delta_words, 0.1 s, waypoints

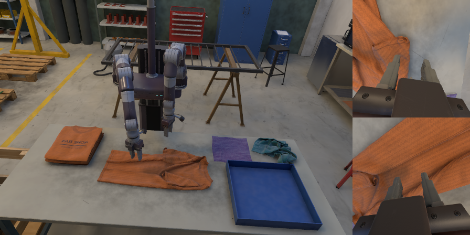R -185 1005 987, 8 99 -8, -90 11 42, 40. L -7 985 1197, 0 100 0, 43 0 90, 44. Base. Camera 1952, 3 58 81, 100 -5 0

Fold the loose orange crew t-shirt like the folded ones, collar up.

R right 4 down 1 near 2 tipaway 0 L right 3 down 1 near 2 tipaway 0 B495494491
